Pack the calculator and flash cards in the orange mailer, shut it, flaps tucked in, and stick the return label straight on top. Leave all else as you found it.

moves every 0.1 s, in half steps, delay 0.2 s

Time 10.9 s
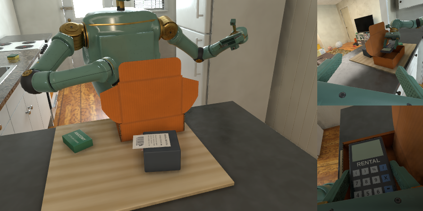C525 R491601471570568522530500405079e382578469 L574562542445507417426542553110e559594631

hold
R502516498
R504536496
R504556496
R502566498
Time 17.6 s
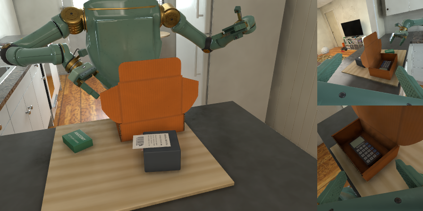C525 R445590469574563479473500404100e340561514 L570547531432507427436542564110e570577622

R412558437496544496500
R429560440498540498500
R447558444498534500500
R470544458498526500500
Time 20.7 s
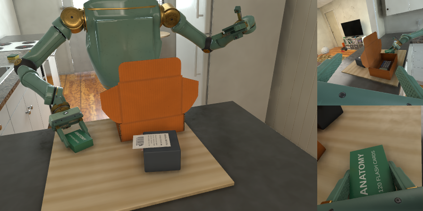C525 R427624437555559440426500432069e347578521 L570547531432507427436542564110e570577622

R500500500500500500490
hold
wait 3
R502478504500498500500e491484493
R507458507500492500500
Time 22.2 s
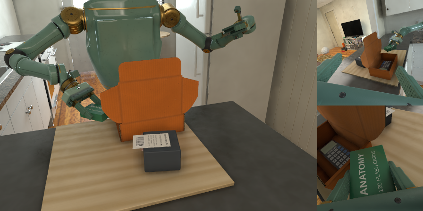C525 R446602454574559470462500407069e344566512 L570547531432507427436542564110e570577622

R623492552502448498500
R622500546500450498500
R613506534500454498500
R597508526500460498500
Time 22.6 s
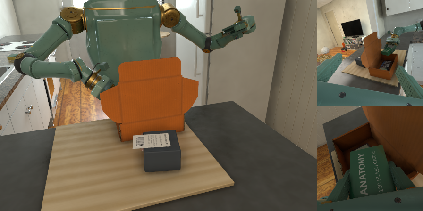C525 R472599466580559501501500400069e360569501 L570547531432507427436542564110e570577622

R570506516500470498500
R545504508500480500500
R522502502
hold
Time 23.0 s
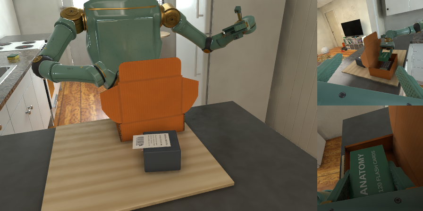C525 R490600471578559522527500404069e382570493 L570547531432507427436542564110e570577622

hold
R498498500500500498500
hold
hold
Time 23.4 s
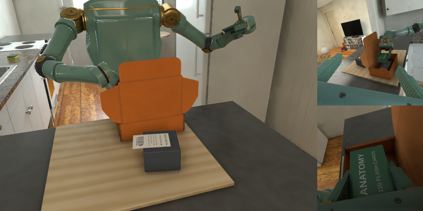C525 R492600471577559524529500404069e386570492 L570547531432507427436542564110e570577622

R500522498
R499548494
R499566494500500502500
R500568496
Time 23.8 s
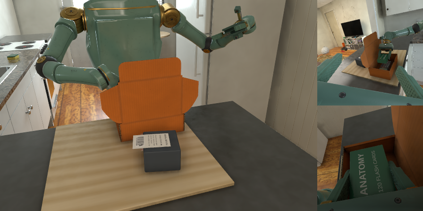C525 R492604471577558524530500405069e386571493 L570547531432507427436542564110e570577622

R500560500
R498544500
R498524500
R500510500498500500516
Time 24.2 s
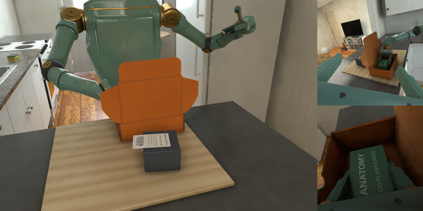C525 R492617470577559524530500405069e389576496 L570547531432507427436542564110e570577622

hold
hold
hold
R498500502
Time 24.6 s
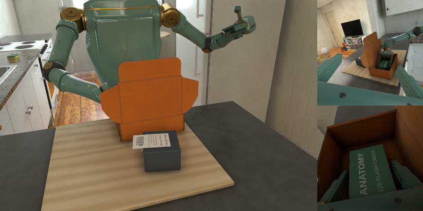C525 R493619469577559523530499404085e390577496 L570547531432507427436542564110e570577622

hold
hold
hold
R498474500 L494504480504504500500
R494446499 L486512457510508499500
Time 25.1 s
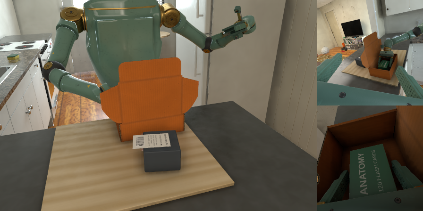C525 R492620470577559524530500404085e390577497 L570547531432507427436542564110e570577622

R476422496 L478518430514510499500
R453412494500500502500 L472524412516510499460
R419426495499500510500 L469530400518512498460
R391450493495500514460 L467536396518512498460
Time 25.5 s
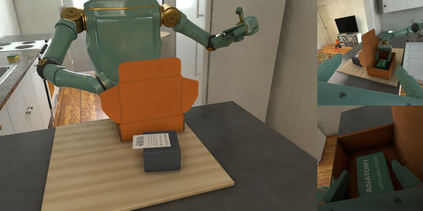C525 R489608469577560523529499404085e386573494 L567550520427512433440537571110e574573617

R378468482497500512460 L467538396518510496466e519486398
R379472468499498506469 L467542396518510496500
R388472454502498500500 L465546397520512496500
R398468439505498492500 L465548399522514496500
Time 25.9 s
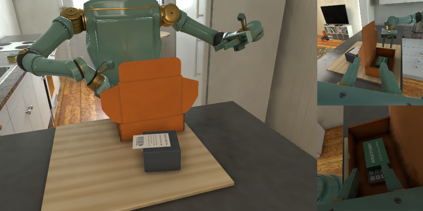C525 R467597467572566521529499404044e368564494 L560558498421521442448528581040e582567599

R415460421507500483500 L463552403526516494500
R434450409506500479500 L462554407527516490500
R462446407506500479500 L463552419527516488500
R484446411506500481500 L464546437527514486500
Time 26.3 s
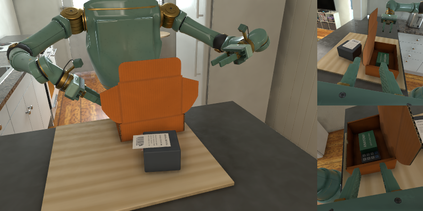C525 R447590452577560523529500404040e358558496 L552568477416532457459514590040e578566572

R500454434505500486500 L471534462521512486500
R508466457503500490500 L478520480513508491500
R508482481 L487510493508502495500
hold
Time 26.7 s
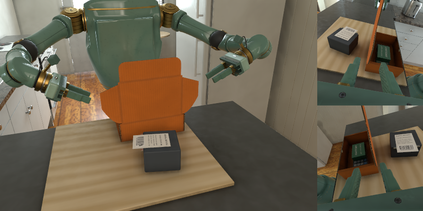C525 R443579436584548526530500404040e369553490 L545577465415545472470502595040e570558551

L500500502500500498500
hold
L500498500
hold
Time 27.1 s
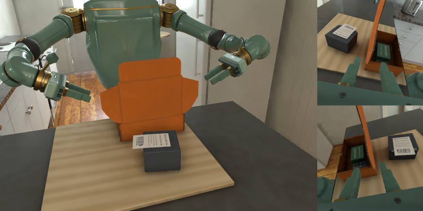C525 R444578434584547526529500404040e373552488 L544578465416547474470500596040e569557548

hold
R516504505500500498500 L480506496
R535510509 L461514491
R545516512 L451522488
R543520514 L451524488
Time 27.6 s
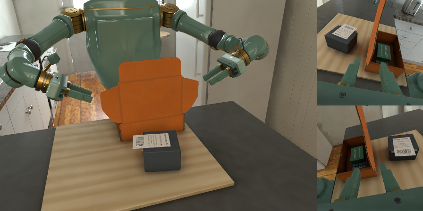C525 R446579435584547526529500404040e373552488 L541579464416547474470500596040e568557548

R537520513 L457522490
R531514511500500500460 L465516491500502500460
R519508506 L479510494
hold
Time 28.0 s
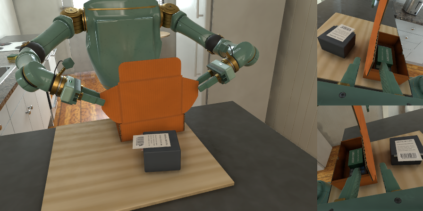C525 R455583437584547526529500404040e376556488 L532584462416547474471500596039e565562547

hold
hold
Le506490505
Le515478507
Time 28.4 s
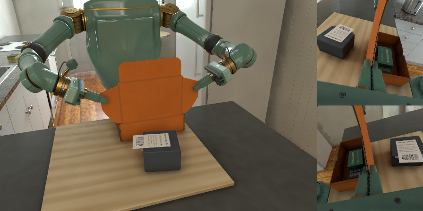C525 R457583438584547526530500404002e377556488 L530584461415547475471500596002e564563546

Le523470508
Le523464506
L502500500e523452506
L502498500498498498500e532434503
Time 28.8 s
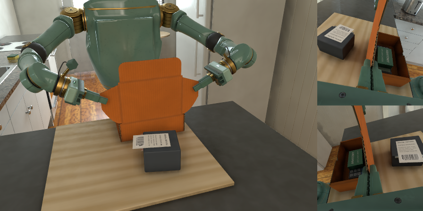C525 R457583438584547526529500404002e377556488 L530584461415547475471500596002e566560546

L502498500500498498500e520448502
Le510458497
Le506460495
R500500502 L504498502e505456494
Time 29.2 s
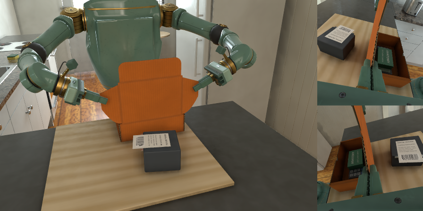C525 R456583438585547526529500404002e377556488 L530585461415546474471500596002e570551547

Le503456494
Le499454492
R500500502500500500500 L504498500500500496500e495454490
Le493458487
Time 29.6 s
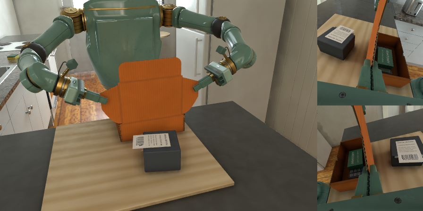C525 R457583438585547526529500404002e377556488 L530585461415545474471500596002e571543546

Le491458489
Le489458489
L504496502e487458487
Re496488496 Le491472491
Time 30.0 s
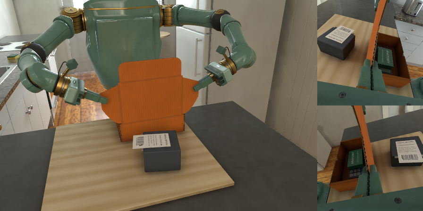C525 R457583438585547526529499404002e377556488 L530585461415545474471500596002e569535543

Re493472493
Re491464493
Re493460493
Re497460492 L502500500
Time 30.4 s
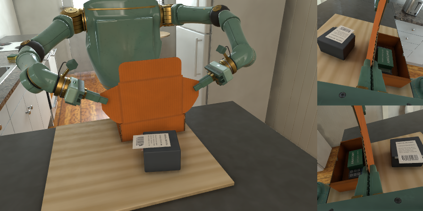C525 R457583438585546526529499404002e376554488 L530584461415546474471500596002e567530541

Re499460492
Re501460492
Re505460492
R496500500e507458493
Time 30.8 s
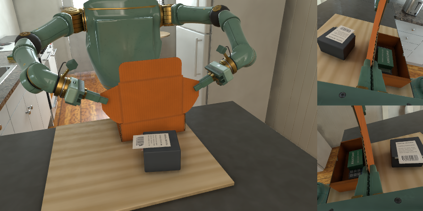C525 R457583438585545526529499404002e375546486 L530585461415546474471500596002e567530541

Re511458493
Re515458493
Re516460495
R496500502500504504500 L500500504500494496500
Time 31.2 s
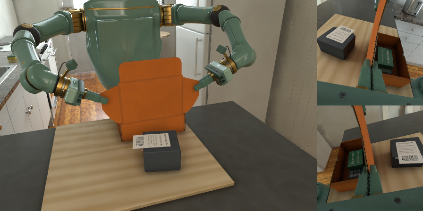C525 R457583438586545526529499404002e377539485 L530584461415546474471500596002e567530541

R495500506500512504500e476472506 L499500506500486496500
R495500510498524504500 L497500510500476498500
R493500515498536504500 L495498514502466498500
R496500518500544504500 L491498517502456498500
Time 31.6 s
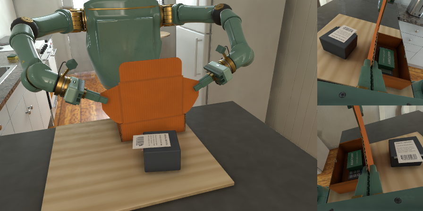C525 R457583438587545520523500403002e376533485 L530585462417546468464500593002e570529543

R498500520500550502500 L489498517500448498500
R500498522500554502500 L485500517500444500500
R502498522500556502500 L483500516500444500500
R506498520500554502500 L483500514500446500500
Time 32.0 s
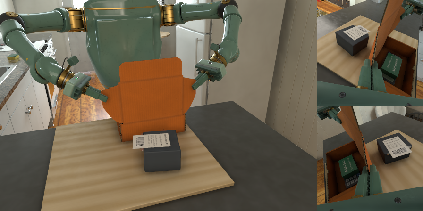C525 R457584442588546490489500401002e361528490 L528585465433546442435500576002e579524556

R510496519500554500500 L483500512500448500500
R512498519500554500500e511498493 L481500512500448500500
R514498519498552500500e521516486 L479502512498448498500
R514500519496552498500e532534479 L479504510494448499500
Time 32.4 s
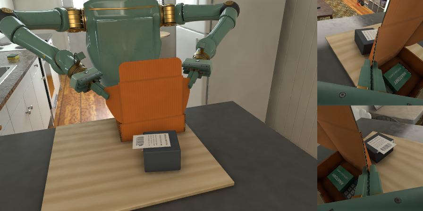C525 R457584446576546455449500414002e355525494 L524584468462546420410500543002e583527565

R516498519492552495500e548548474 L477504508492450499500
R516502519489552493500 L477506508490450497500
R517500517489552493500 L476506506486450497500
R518502519485548489500 L477508508482452498500
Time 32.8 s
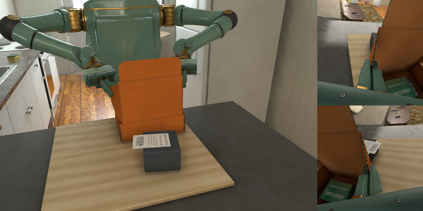C525 R460584451553543427419499441002e362531490 L520585470496543410400501504002e580537559

R516504521481546488500 L475510510478454498500
R510508523475534486500 L479514514474466496500e441582465
R502514524469518487500e539574511 L484518519469484493500
R498516524465506487500 L488522523467494489500
